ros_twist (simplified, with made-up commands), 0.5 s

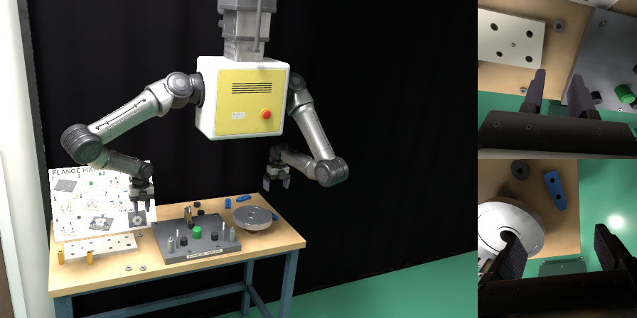R 120 -270 163, 0 0 -100, 0 -100 0, 94. L 119 356 142, 0 0 -100, 0 -100 0, 33. Base. Camera -1324 610 945, 84 -40 -37, -40 -91 7

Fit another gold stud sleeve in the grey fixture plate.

right_twist: {linear: {x: 0.000, y: 0.000, z: 0.000}, angular: {x: 0.00, y: 0.00, z: 0.00}}
right_gripper: {position: 0.094}
left_twist: {linear: {x: -0.124, y: 0.228, z: -0.023}, angular: {x: 0.00, y: 0.00, z: 0.00}}
left_gripper: {position: 0.033}
cmd_vel: {linear: {x: 0.000, y: 0.000}, angular: {z: 0.000}}
